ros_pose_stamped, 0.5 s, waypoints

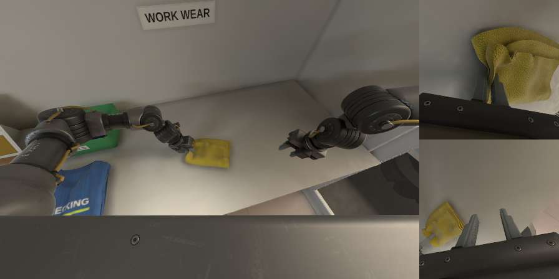R 396 -312 180, 29 11 -95, -47 -85 -24, 41. L 486 95 25, 10 -39 -92, -13 -92 38, 9. Base. Head 0 56. Camera 120 -1 669, 56 0 -83, 0 -100 0
right_pose: {position: {x: 0.3958, y: -0.3123, z: 0.1804}, orientation: {x: -0.954, y: 0.256, z: -0.127, w: 0.093}}
right_gripper: {position: 0.0406}
left_pose: {position: {x: 0.4857, y: 0.0951, z: 0.0248}, orientation: {x: 0.977, y: -0.054, z: 0.060, w: 0.196}}
left_gripper: {position: 0.0089}
base: {forward: 0.0000, left: 0.0000, turn_left: 0.000}
head: {pan: -0.001, tilt: 0.977}

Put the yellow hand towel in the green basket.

right_pose: {position: {x: 0.3964, y: -0.3121, z: 0.1802}, orientation: {x: -0.954, y: 0.256, z: -0.127, w: 0.093}}
left_pose: {position: {x: 0.4852, y: 0.0958, z: 0.0357}, orientation: {x: 0.979, y: -0.047, z: 0.060, w: 0.189}}
left_gripper: {position: 0.0053}
